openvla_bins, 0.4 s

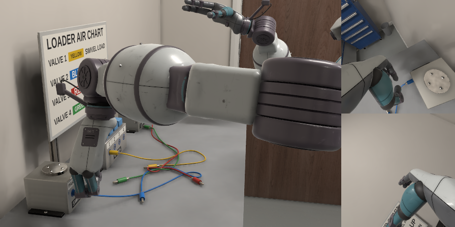R 100 -363 1307, -83 4 -56, -51 -47 72, 119, tips 21 -14 152, 30 130 154, 6 130 155. L -179 163 866, 0 74 68, 11 -67 73, 6, tips 24 -39 133, 26 -77 135, 9 -54 93. Camera 488, 0 -96 -30

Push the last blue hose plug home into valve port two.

128 128 129 128 128 128 255 128 128 128 128 128 128 128 128 128 151 109 125 115 97 130 12 128 128 128 128 128 128 128 128 128
